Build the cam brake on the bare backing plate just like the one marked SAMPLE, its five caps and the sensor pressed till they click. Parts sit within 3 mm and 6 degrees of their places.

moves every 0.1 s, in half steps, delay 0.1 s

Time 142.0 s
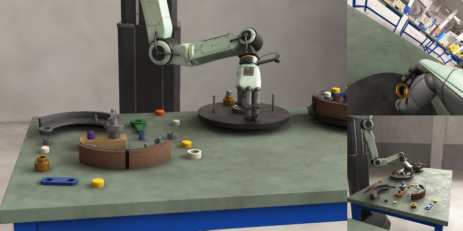C515 R567616693500600501482501402055t519519649i531593650m508593650r486551572e492574760

Rr500498505
Rr500498504
hold
hold
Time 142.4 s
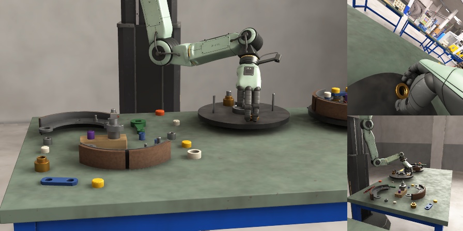C515 R567616693500600501482501402057t519518649i531594650m508594650r487548579e492574760

R492480497
R481462488
R451464468
R420476449500498500500
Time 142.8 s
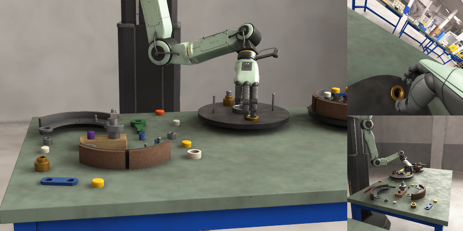C515 R564611691500600501482501402057t519518649i531594650m508594650r487548579e491574760

R400488436500496500500
R392494430
R392498430499498502500
R394500432499498502500
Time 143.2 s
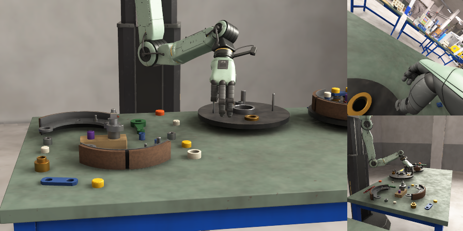C515 R541608677501600501484502401057t519518649i531594650m508594650r487548579e482575762

R394500432497498500500
R395500433497498500500
R397498431497498500500
R398498432499496502500
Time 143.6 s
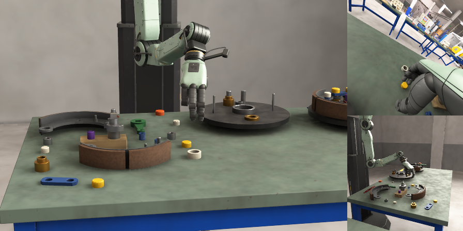C515 R518608662501600501487501401057t519518649i531594650m508594650r487548579e477576764

R397500431
R393500429496498502500
R392500430496498502500
R391498429499498502500
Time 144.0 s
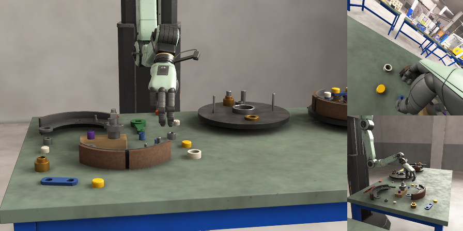C515 R494608647501600501489501401057t519518649i531594650m508594650r487548579e476575759

R392498428499498502500
R393498429499498502500
R392500430499498502500
R392498428499496502500
